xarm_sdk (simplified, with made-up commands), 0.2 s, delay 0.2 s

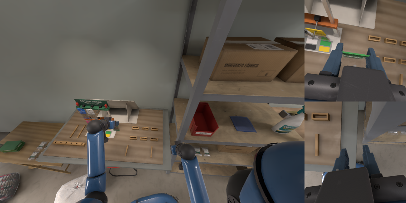R 388 -231 940, 48 -3 -88, -5 -100 1, 31. L 606 164 1033, 62 -18 -76, -28 -96 0, 49. Base. Head -12 44. Camera 111 -17 1673, 71 -14 -69, -20 -98 0
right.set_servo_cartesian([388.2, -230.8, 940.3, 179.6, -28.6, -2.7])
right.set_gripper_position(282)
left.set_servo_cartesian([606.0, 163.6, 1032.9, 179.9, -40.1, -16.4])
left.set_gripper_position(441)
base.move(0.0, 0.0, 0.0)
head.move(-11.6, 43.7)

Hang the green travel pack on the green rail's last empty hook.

right.set_servo_cartesian([388.4, -230.6, 940.3, 179.5, -28.6, -2.7])
left.set_servo_cartesian([624.6, 250.4, 1071.7, 180.1, -40.0, -16.4])
left.set_gripper_position(351)
base.move(-0.1, -0.1, 0.0)
